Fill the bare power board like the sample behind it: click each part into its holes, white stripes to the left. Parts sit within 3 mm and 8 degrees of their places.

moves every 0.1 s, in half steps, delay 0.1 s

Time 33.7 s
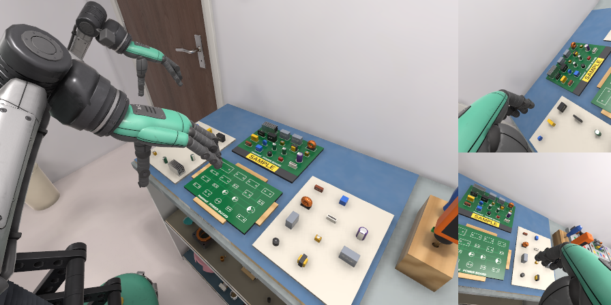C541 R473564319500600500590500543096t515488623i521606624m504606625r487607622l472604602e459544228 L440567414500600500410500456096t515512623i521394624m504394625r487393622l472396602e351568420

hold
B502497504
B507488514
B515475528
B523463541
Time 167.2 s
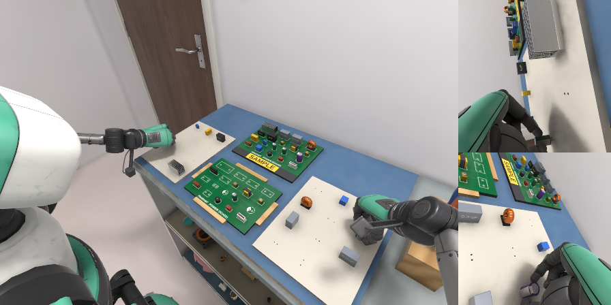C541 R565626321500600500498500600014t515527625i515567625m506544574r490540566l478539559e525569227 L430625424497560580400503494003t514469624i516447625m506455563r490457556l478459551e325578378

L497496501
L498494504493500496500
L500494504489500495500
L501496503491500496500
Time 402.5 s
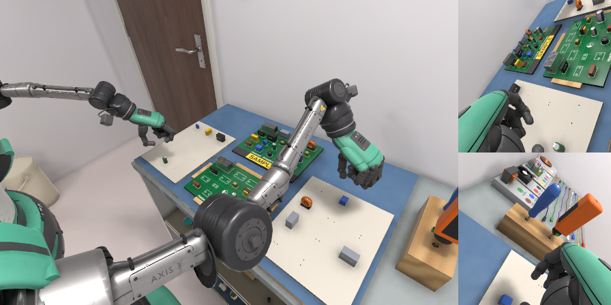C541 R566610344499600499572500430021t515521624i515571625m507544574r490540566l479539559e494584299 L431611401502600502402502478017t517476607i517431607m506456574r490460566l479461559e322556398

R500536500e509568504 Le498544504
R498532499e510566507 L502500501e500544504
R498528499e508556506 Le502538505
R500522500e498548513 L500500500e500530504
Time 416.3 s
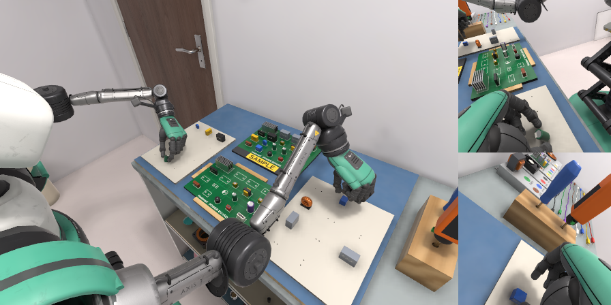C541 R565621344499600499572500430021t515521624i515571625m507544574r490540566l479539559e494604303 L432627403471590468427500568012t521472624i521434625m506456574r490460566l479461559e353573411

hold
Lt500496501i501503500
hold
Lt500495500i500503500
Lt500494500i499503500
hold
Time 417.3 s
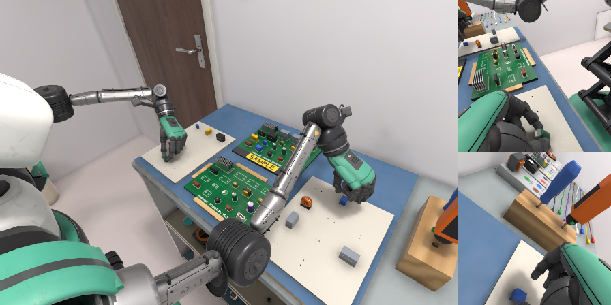C541 R565621344499600499572500430021t515521624i515571625m507544574r490540566l479539559e494604303 L432627403471590468427500568002t521465625i521439625m506456574r490460566l479461559e353572411

hold
hold
hold
hold
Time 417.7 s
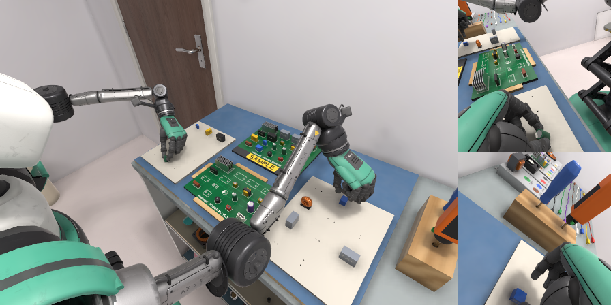C541 R565621344499600499572500430021t515521624i515571625m507544574r490540566l479539559e494604303 L432627403471590468427500568001t521465625i521441626m506456574r490460566l479461559e353572411

L500494500
L502490501
L503482504
L503478504
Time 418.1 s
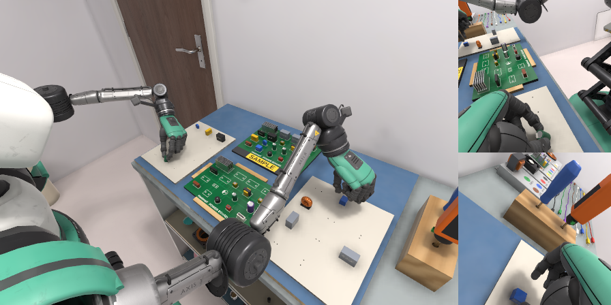C541 R565621344499600499572500430021t515521624i515571625m507544574r490540566l479539559e494604303 L432626403471590468427500568001t521465625i521441626m506456574r490460566l479461559e353572411

L502478501t500498499
L502482501t501497498i499502499
L500488500i499504499
Lt501495498i499505498
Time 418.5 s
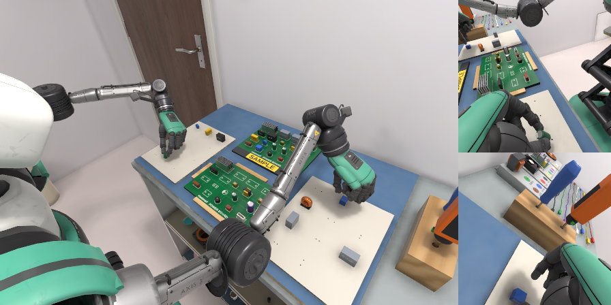C541 R565621344499600499572500430021t515521624i515571625m507544574r490540566l479539559e494604303 L433622404471590468427500568002t522466625i521440626m506456574r490460566l479461559e353571411

Lt501494499
Lt501495500i500506498
L501498498
L504486496501494498500
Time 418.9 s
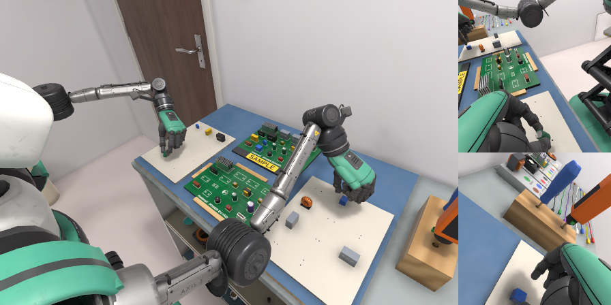C541 R565621344499600499572500430021t515521624i515571625m507544574r490540566l479539559e494604303 L433621404471590468427500568002t522466625i520441625m506456574r490460566l479461559e353571411

L513476487502482496500
L533476470506460492500e461486494
L552482450510440489500e449484490
L564486440514428489500e450482488
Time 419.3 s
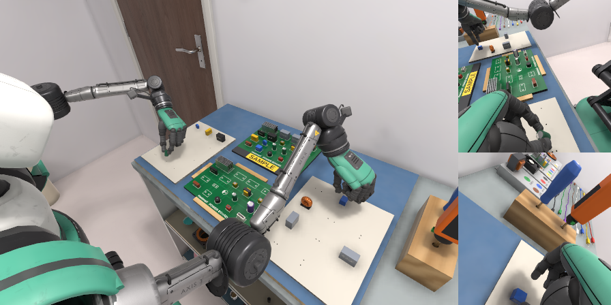C541 R565621344499600499572500430021t515521624i515571625m507544574r490540566l479539559e494604303 L438618400480592467415501553002t523466625i521441625m506456574r490460566l479461559e347569410

R500498500 L567490437516426490500e467478490
L564496440515432492500e489472495
L556498446514438494500
L553500448513444496500
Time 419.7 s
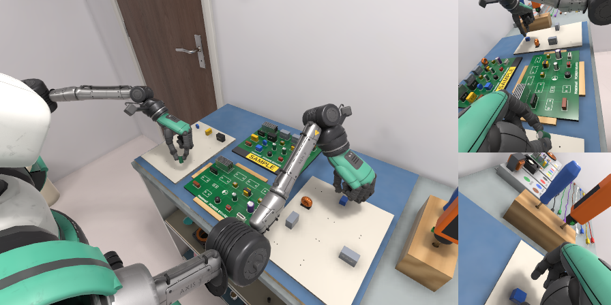C541 R565620344499600499572500430021t515521624i515571625m507544574r490540566l479539559e494604303 L452617388501596472400503507002t523466625i521441625m506456574r490460566l479461559e344563409

L552500450514446498500e554466505
L552502450515448501500e573490510
L556504450515444501500e601502508
L566508444516434504500
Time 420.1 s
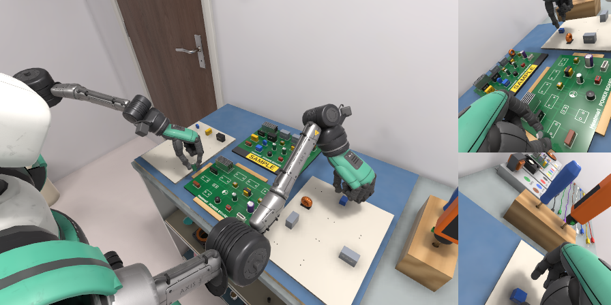C541 R565621344499600499572500430021t515521624i515571625m507544574r490540566l479539559e494604303 L463617378510598485405505469002t523466625i521441625m506456574r490460566l479461559e359560410

L575508439520426505500
L579510437521424508500
L568518445518432509500e676488425
L547526461513454506500e619498437
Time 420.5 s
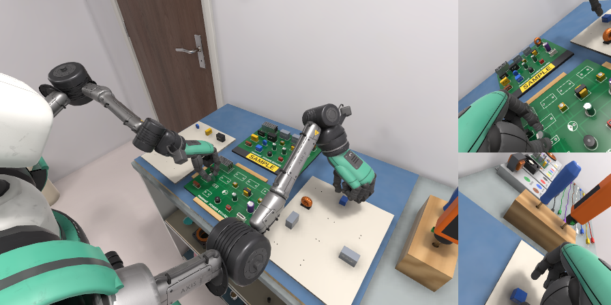C541 R566621344499600499572500430021t515521624i515571625m507544574r490540566l479539559e494604303 L478619366510600501431507428002t523466625i521441625m506456574r490460566l479461559e396556401

L523524480507474504500
L507514495
hold
hold
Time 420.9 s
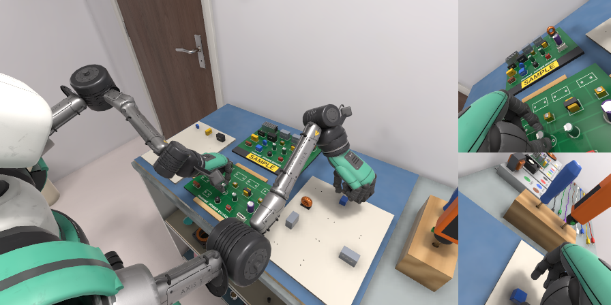C541 R565621344499600499572500430021t515521624i515571625m507544574r490540566l479539559e494604303 L483623363506600506445509417002t523466625i521441625m506456574r490460566l479461559e404557396

hold
L500502500494508504500
L500504500490514506500
L500504500490512506500
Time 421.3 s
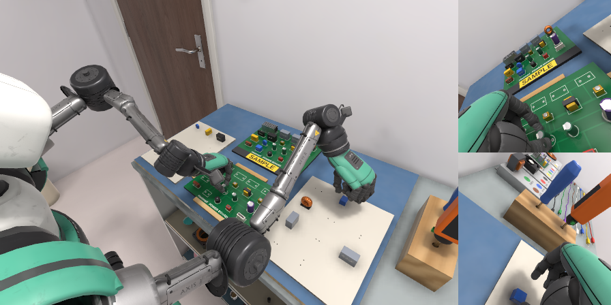C541 R565621344499600499572500430021t515521624i515571625m507544574r490540566l479539559e494604303 L483624363504600503440505420002t523466625i521441625m506456574r490460566l479461559e403558397

L500502500493508505500
L500500500496506503500
hold
hold
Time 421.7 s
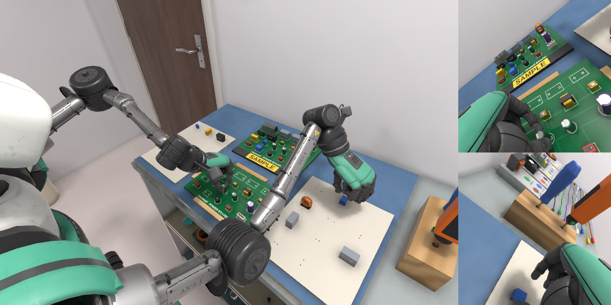C541 R565621344499600499572500430021t515521624i515571625m507544574r490540566l479539559e494604303 L483624363502600499437501423002t523466625i521441625m506456574r490460566l479461559e401559398

L500502500498500499500
L500504500496500500500
L500506500
L500508500
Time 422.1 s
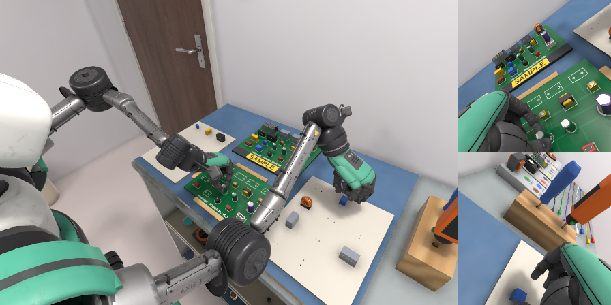C541 R565620344499600499572500430021t515521624i515571625m507544574r490540566l479539559e494604303 L483624363502600497437500423002t523466625i521441625m506456574r490460566l479461559e401559398

L500508500
L500510500
hold
hold
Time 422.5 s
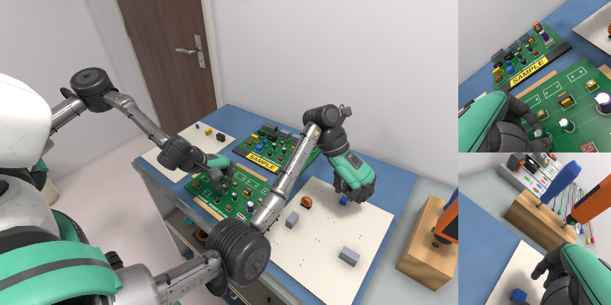C541 R565621344499600499572500430021t515521624i515571625m507544574r490540566l479539559e494604303 L483625363502600497437499423002t523466626i521441625m506456574r490460566l479461559e401560398

hold
L497498501t498497499i501501500
L499494502t496496498
L500492500t496495497i501502500
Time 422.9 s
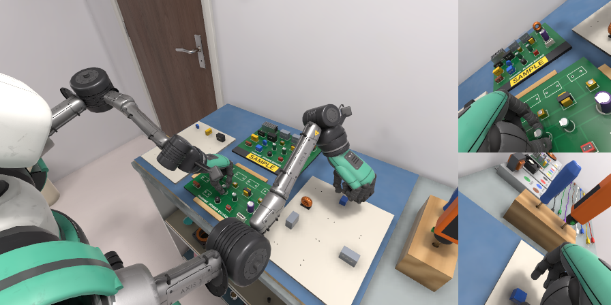C541 R565621344499600499572500430021t515521624i515571625m507544574r490540566l479539559e494604303 L483625363502600497437499423003t522466625i521440626m506456574r490460566l479461559e401560399

L500492500t498494497i500504499
L498494499t502494498i500505499
Lt502493499i499507498
L500498500
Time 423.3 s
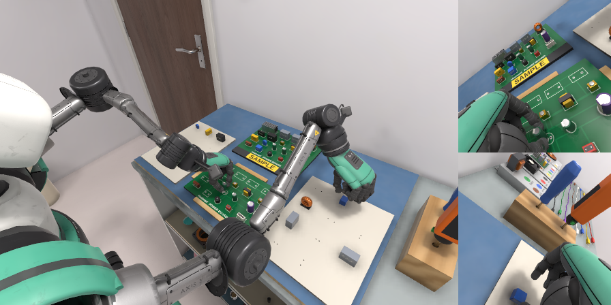C541 R565621344499600499572500430021t515521624i515571625m507544574r490540566l479539559e494604303 L483624363502600498437499423001t520465624i522440626m506456574r490460566l479461559e401559399

hold
hold
hold
Lt498495500i499505499
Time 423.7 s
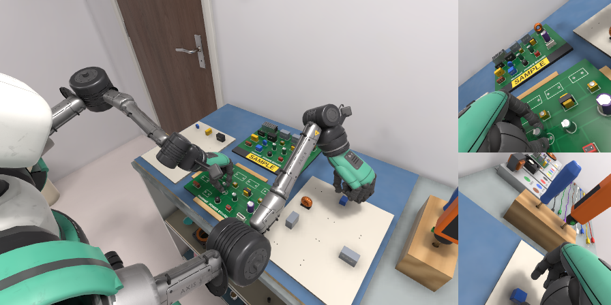C541 R565621344499600499572500430021t515521624i515571625m507544574r490540566l479539559e494604303 L483624363502600497437499423001t520464625i522440626m506456574r490460566l479461559e401559399

Lt497493500
Lt496493499
Lt499489498
Lt502489497
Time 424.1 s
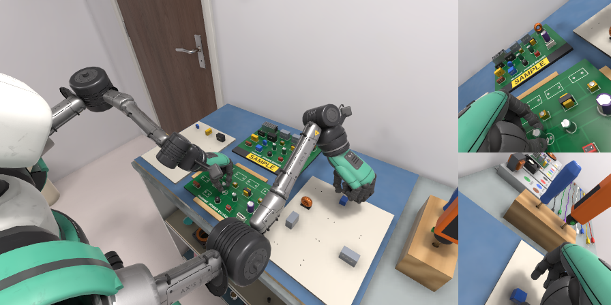C541 R565621344499600499572500430021t515521624i515571625m507544574r490540566l479539559e494604303 L483624363502600497437499423001t515463626i521439627m506456574r490460566l479461559e401559398

Lt502491497
hold
hold
hold
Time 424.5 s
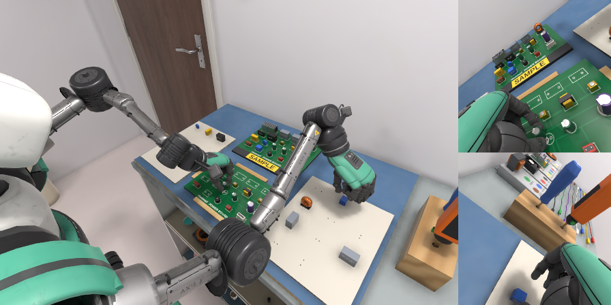C541 R565621344499600499572500430021t515521624i515571625m507544574r490540566l479539559e494604303 L483624363502600497437499423000t516462625i521438627m506456574r490460566l479461559e401559398

L497490501
L492480507501498498500
L479474525500490496500e470482514
L462474544501482494500
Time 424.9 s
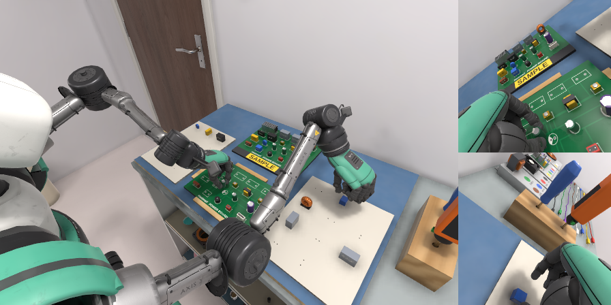C541 R566621344499600499572500430021t515521624i515571625m507544574r490540566l479539559e494604303 L481621365504600498439500421000t516462625i521438627m506456574r490460566l479461559e398558400

L449480562502476492500
L442488571503474490500
L437496576504472488500e425498529
L436500575504470488500
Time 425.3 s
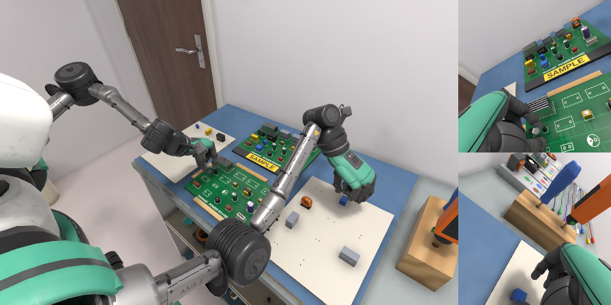C541 R565621344499600499572500430021t515521624i515571625m507544574r490540566l479539559e494604303 L470618379511599501454506411000t516462625i521438627m506456574r490460566l479461559e384557406

L436502573503470490500
L438508574504472491500
L446516567504476491500e441512511
L454522555504480493500
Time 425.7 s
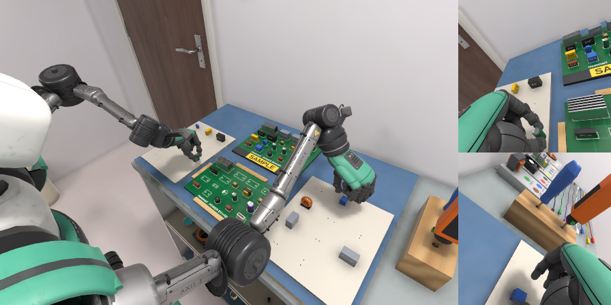C541 R565621344499600499572500430021t515521624i515571625m507544574r490540566l479539559e494604303 L458620395518598506473511404000t516462625i521438627m506456574r490460566l479461559e370559410

L470524534504486497500
L486524515
L498514504
hold
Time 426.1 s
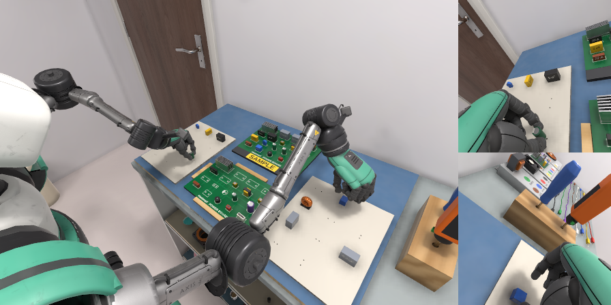C541 R565621344499600499572500430021t515521624i515571625m507544574r490540566l479539559e494604303 L454624400519598509479513403000t516462625i521438627m506456574r490460566l479461559e366561410

hold
hold
L498502499501494498500
L499504502500490496500
L499504502502490496500
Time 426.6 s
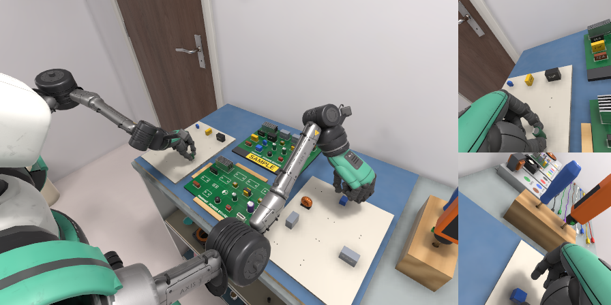C541 R565621344499600499572500430021t515521624i515571625m507544574r490540566l479539559e494604303 L454625400520598510483513402000t516462625i521438627m506456574r490460566l479461559e367562410

L499504502502492496500
hold
hold
L500498500
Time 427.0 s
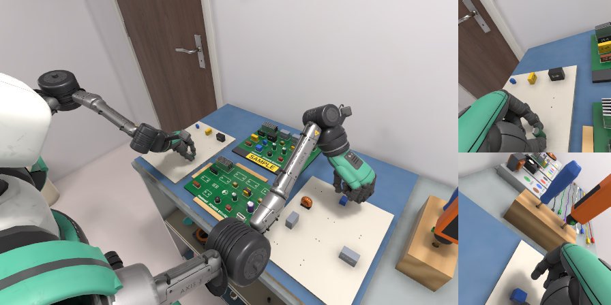C541 R565621344499600499572500430021t515521624i515571625m507544574r490540566l479539559e494604303 L454625400521597511487514402000t516462625i521438627m506456574r490460566l479461559e368563411

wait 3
L500500500
L500502500
L500504500
L500504500
L500504500
